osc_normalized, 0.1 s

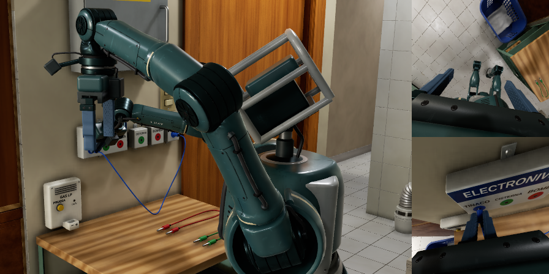R 618 -542 270, 56 -43 -71, -62 -79 -1, 13. L 386 155 469, 0 0 -100, 0 -100 0, 110. Base. Camera 85 1125 690, 10 -97 -21, -99 -10 2

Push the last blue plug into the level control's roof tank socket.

[0.012, -0.011, 0.000, 0.000, 0.000, 0.000, 1.00, 0.000, 0.000, 0.000, 0.000, 0.000, 0.000, -1.00, 0.000, 0.000, 0.000]
